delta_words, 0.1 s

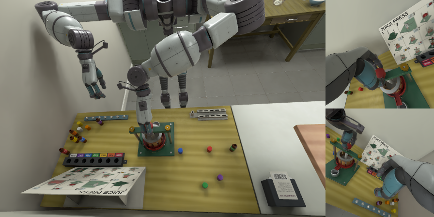R -395 553 514, 0 100 1, -4 1 -100, 40, tips 21 28 153, 34 89 155, 9 88 154. L -156 643 342, 1 100 0, -13 0 99, 38, tips 22 -32 153, 34 -89 154, 9 -91 154. Base. Camera 899, -10 82 56, 99 13 0

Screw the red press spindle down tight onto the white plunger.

R right 0 tipaway 0 open 1t500500500i501500500 L right 1 up 2 cw 25 tipleft 1 close 15t502478494i499510498m500511497 B500500500
